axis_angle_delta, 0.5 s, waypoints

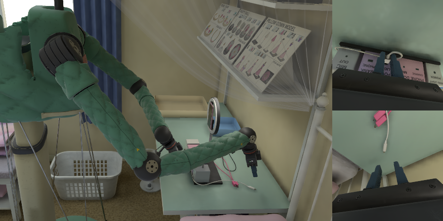R 953 -332 108, 34 -7 -94, 40 91 8, 32. L 651 -108 47, 57 -7 -82, 13 99 0, 15. Base. Camera 213 -1445 959, 22 89 -40, 98 -22 5

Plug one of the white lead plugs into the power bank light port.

right position: 0.1 0.0 -0.1
left position: 0.4 0.1 0.2; rotation: 0.29 -0.68 0.67 0.1; gripper: 0.0
base: 0.0 0.0 0.0
